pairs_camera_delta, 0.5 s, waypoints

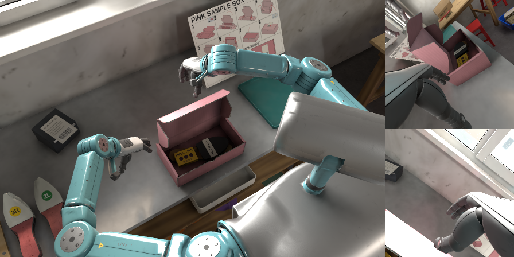R -9 -134 1140, -13 60 79, -50 -72 47, 58, tips 15 10 124, 21 83 126, 4 83 125. L -190 103 1189, -2 52 85, -72 58 -37, 96, tips 15 10 124, 21 -105 125, 5 -104 126. Base. Camera 1931, 0 -57 -82

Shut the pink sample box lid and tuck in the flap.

R: position x=-1 y=+0 z=+4 rotation rx=+0.4 ry=-0.2 rz=+0.3 grip=-1 thumb thumb_x=+0 thumb_y=+1 thumb_z=+0 index index_x=+0 index_y=+0 index_z=+0 middle middle_x=+0 middle_y=+0 middle_z=+0 | L: position x=-22 y=-35 z=+33 rotation rx=+5.1 ry=+1.5 rz=+10.4 thumb thumb_x=+0 thumb_y=+0 thumb_z=+0 index index_x=+0 index_y=+1 index_z=+0 middle middle_x=+0 middle_y=+0 middle_z=+0 | base forward=+1 left=+0 turn_left=+0.0
